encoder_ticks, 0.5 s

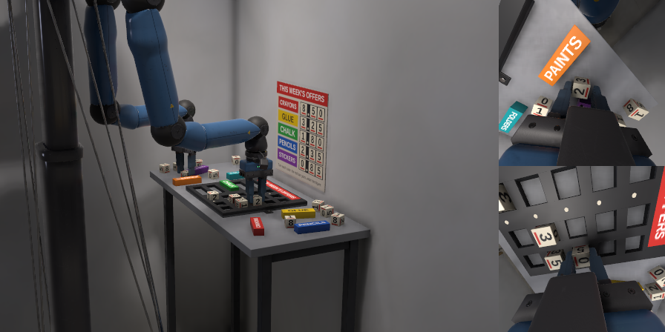R joints -14 5 85 0 -90 -76, 453 -123 36, 0 0 -100, 100 0 0, 29. L joints 16 -8 98 0 -91 -163, 375 297 32, 0 0 -100, -53 85 0, 39. Torso joints 841. Base. Camera -440 -1949 663, 42 87 -25, 90 -43 1
1891,2102,3020,2050,1022,1183,29,2225,1960,3164,2051,1018,191,39,841,0,0,2048

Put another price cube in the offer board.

1891,2104,3008,2050,1033,1183,39,2226,1960,3150,2051,1033,189,24,841,0,0,2048
